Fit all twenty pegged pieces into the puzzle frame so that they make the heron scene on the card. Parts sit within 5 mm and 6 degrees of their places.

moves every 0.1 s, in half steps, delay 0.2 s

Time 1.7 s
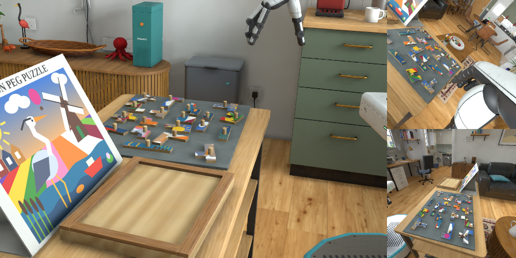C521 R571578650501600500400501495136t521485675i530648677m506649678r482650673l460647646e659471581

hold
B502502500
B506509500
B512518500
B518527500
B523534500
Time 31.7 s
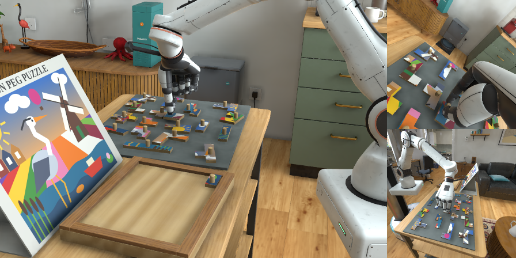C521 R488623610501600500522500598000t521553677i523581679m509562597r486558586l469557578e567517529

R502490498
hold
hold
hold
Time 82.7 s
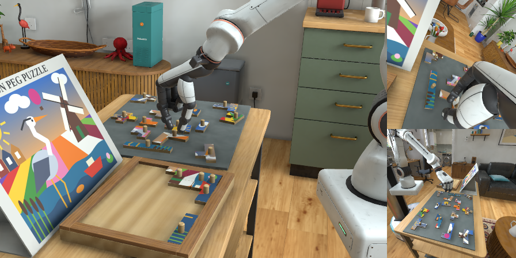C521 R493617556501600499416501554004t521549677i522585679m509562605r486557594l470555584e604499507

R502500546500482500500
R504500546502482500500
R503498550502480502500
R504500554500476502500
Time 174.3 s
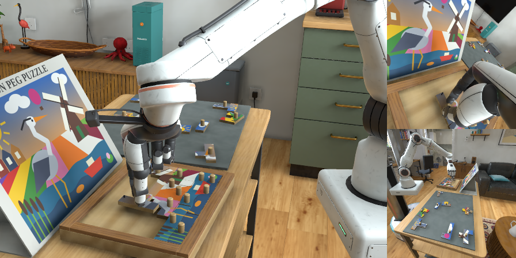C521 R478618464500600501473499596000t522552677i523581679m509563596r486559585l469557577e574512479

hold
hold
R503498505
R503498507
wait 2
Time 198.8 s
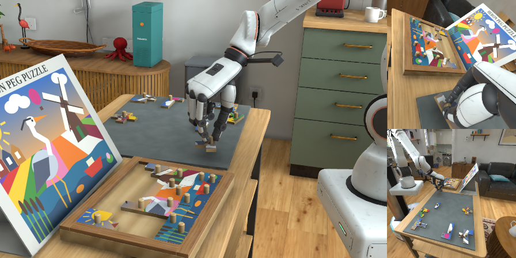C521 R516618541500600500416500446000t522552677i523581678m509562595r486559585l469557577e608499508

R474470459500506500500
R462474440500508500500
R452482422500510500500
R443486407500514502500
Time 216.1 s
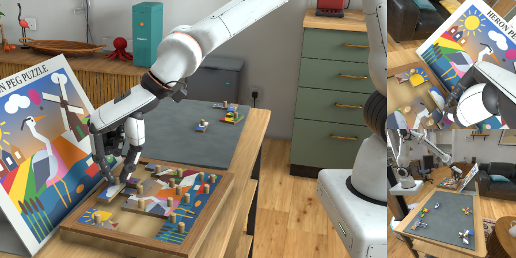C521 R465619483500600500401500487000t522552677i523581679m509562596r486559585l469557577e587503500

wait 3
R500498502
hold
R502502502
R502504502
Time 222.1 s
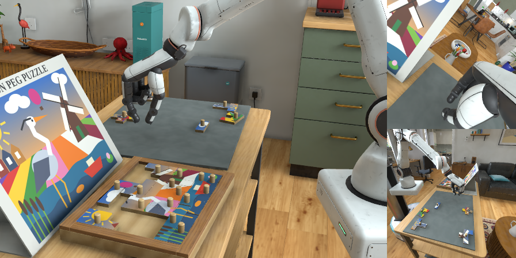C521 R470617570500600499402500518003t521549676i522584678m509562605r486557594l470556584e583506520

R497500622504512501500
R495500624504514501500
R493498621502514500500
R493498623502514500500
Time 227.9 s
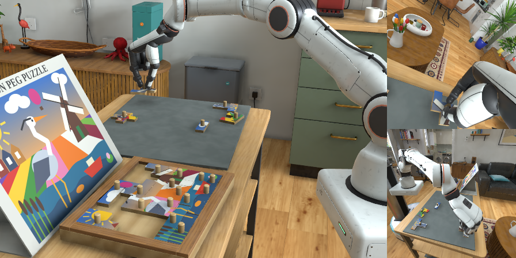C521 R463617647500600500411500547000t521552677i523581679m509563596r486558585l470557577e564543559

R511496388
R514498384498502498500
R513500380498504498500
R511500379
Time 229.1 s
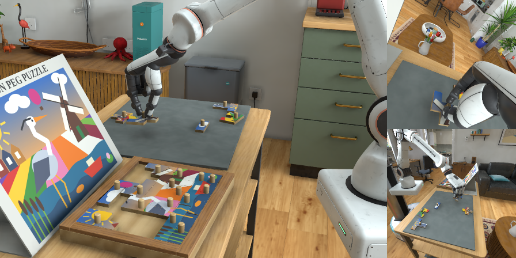C521 R470616574499600501415499552000t522552676i523581679m509563596r486558585l470557577e584506518

R511480379498502498500
R511480379498504498500
R510484381
R510492381497502497500
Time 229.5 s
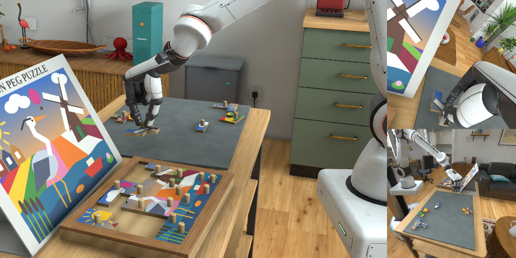C521 R472614551499600501416499554000t522552676i523581679m509563596r486558585l470557577e592502509

R511496379497502497500
R509498379498502498500
R508502393498502500500
R508506410498502500500t501504499
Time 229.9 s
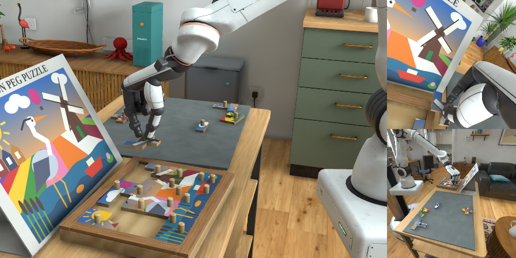C521 R474611522499600501417499556000t522552676i523581679m509563596r486558585l470557577e598500503

R506510430498502498500
R503516451
R502522474
R502524492
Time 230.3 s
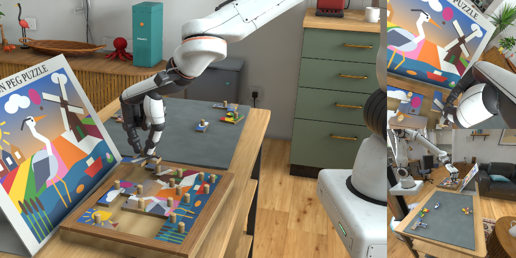C521 R476612502499600502418499557000t522552676i523581679m509563596r486558585l470557577e598500500

R500520500
R500512502
R502504500
hold
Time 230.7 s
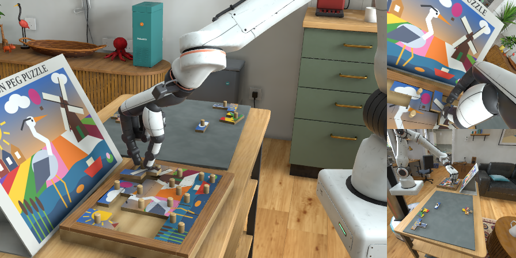C521 R476617499500600501418500557000t522552676i523581679m509563596r486558585l470557577e595501499

hold
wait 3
R500498502
R501500504
hold
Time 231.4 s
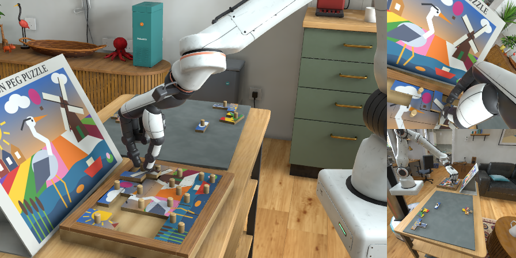C521 R476618499500600501418500557000t522552676i523581679m509563596r486558585l470557577e594501499

hold
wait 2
R500500502500498500500
R499500504500496500500
R500504502
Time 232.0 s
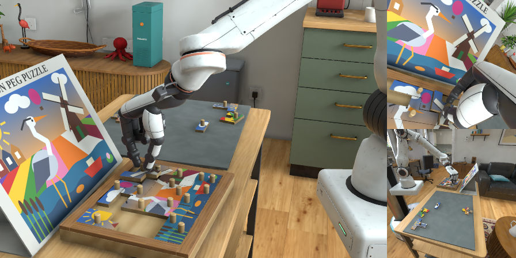C521 R476618499500600501418500557000t522552676i523581679m509563596r486558585l470557577e594501499

R502506500
R502508500
R502506500
R502508500
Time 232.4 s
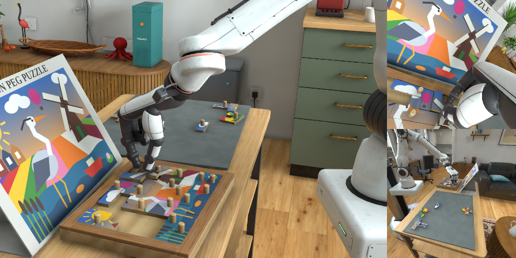C521 R476619499500600501417500556000t522552676i523581679m509563596r486558585l470557577e594501499

R502506500
hold
R502500500
hold
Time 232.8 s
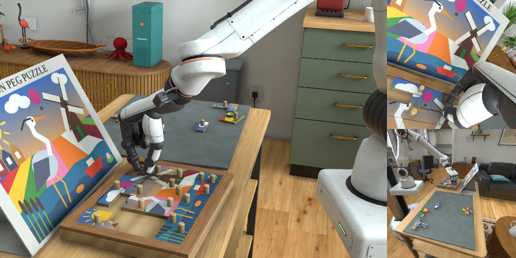C521 R476621499500600501417500556000t522552676i523581679m509563596r486558585l470557577e593501499

hold
Rt500502500i500497499
Rt500501500i500499500
Rt500499500i500501500
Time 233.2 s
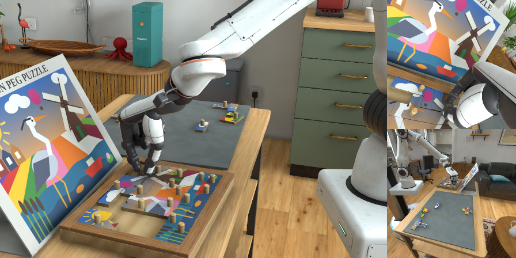C521 R476621499500600501417500556000t522552676i523581679m509563596r486558585l470557577e593501498

Ri500502500
Rt500498500i500503500
hold
hold
Ri499502500m500500503r500500503l500500502
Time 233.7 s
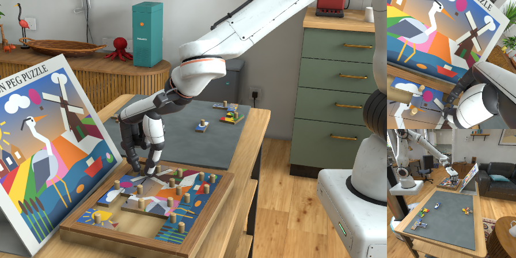C521 R476621499500600501417500556002t522549677i523583679m509563596r486558585l470557577e593501498

Ri499501500m500498505l501498504
Rm500498506l501498504
Rm499499505r500500503l501499504
Rr500500503
R502494500m500501503r500500503l500500502
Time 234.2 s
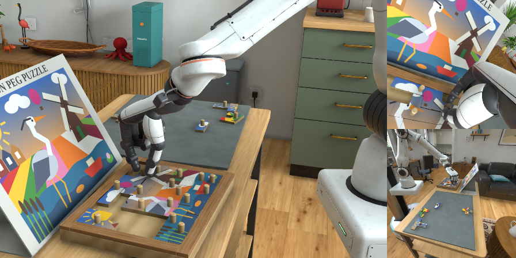C521 R476621499500600501417500556003t522549677i522585679m509561599r486558588l470556580e593501498

R502486500r500500503l500500502
R503478505m500501502r500499502
R505470513r500499502
R510468535498498500500
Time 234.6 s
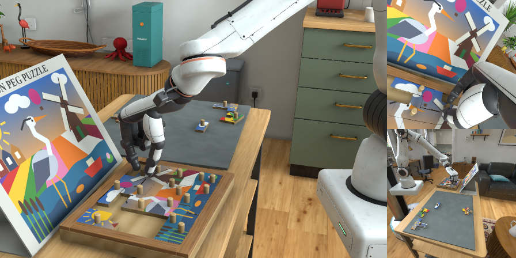C521 R476620499500600501417500556003t522549677i522585679m509561604r486558592l470555584e594501499

R520480566
R528492594500496500500
R534498612500494502500
R538500623500494502500
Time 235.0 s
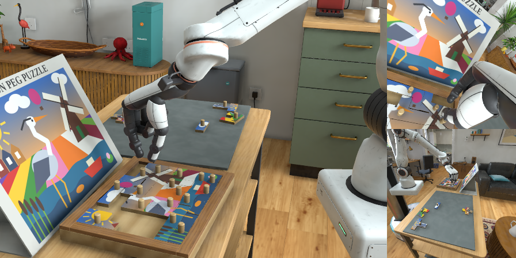C521 R478615507500600500416500555004t522549677i522585679m509562605r486557594l470555585e599500501

R538506621502494500500
R537508617502494498500
R535506608502494500500
R534504604502496500500
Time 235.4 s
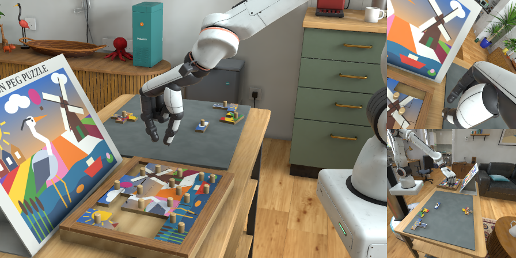C521 R486616532500600499414500550004t522549677i522585679m509562605r486557594l470555585e605499504

R535502600502496500500
R534500596502494500500
R534500594502494500500
R533500591502494498500
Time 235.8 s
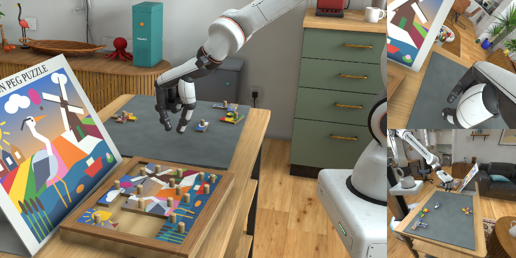C521 R493617554500600499412500547004t522549677i522585679m509562605r486557594l470555585e605499506

R535502598502494498500
R540502605502492500500
R544502614502492500500
R547500619502492500500
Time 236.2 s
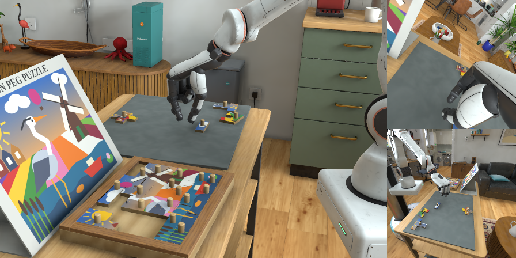C521 R500617575500600499410500543004t522549677i522585679m509562605r486557594l470555585e603500511

R549502618502490500500
R552502616502490498500
R554500615502490498500
R560500614502488500500
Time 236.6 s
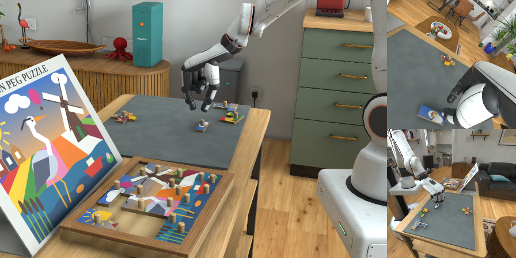C521 R510618600499600499407500536004t522549677i522585679m509562605r486557594l470555585e599502523

R562502608502488500500
R559502593502488500500
R550500571502490498500
R537502545502492498500
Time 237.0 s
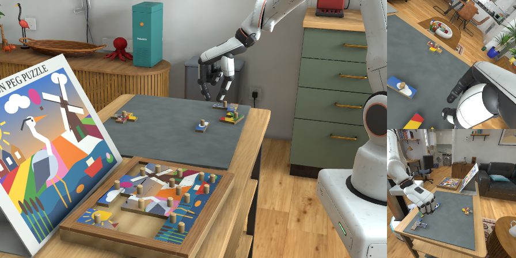C521 R522618625500600499404500528004t522549677i522585679m509562605r486557594l470555585e597508538

R525506526
R512510511502498500500
R503508503
hold
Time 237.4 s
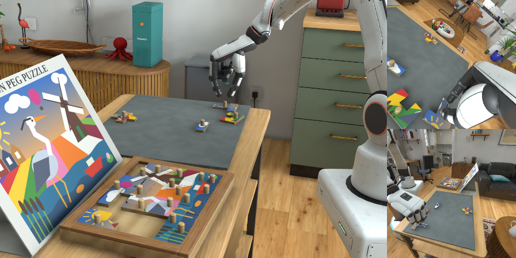C521 R530619636500600500402500522004t522549677i522585679m509562605r486557594l470555585e598512546

hold
hold
hold
hold
R499498496
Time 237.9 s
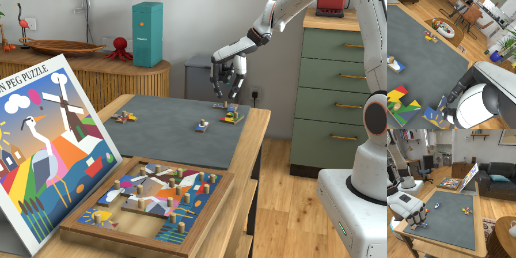C521 R531620637499600500402499521004t522549677i522585679m509562605r486557594l470555585e598513547

hold
hold
hold
R500504498
R500510498
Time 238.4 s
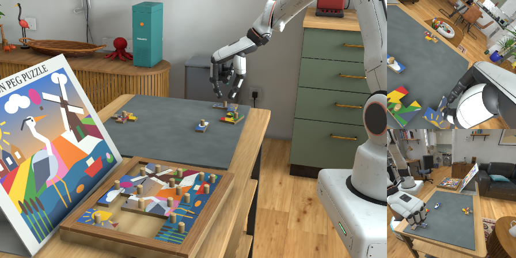C521 R531620637499600500402499521004t522549677i522585679m509562605r486557594l470555585e598512547

R498518498
R498524498
R500520498
R502512498
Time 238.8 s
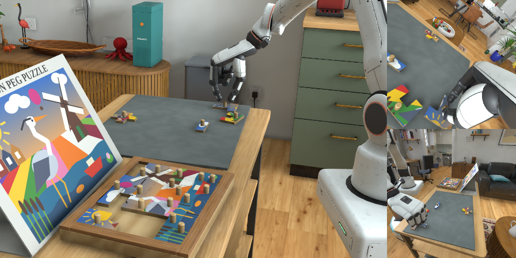C521 R530624637500600500402500521004t522549677i522585679m509562605r486557594l470555585e597513548

hold
hold
hold
Rt500505500i501493500
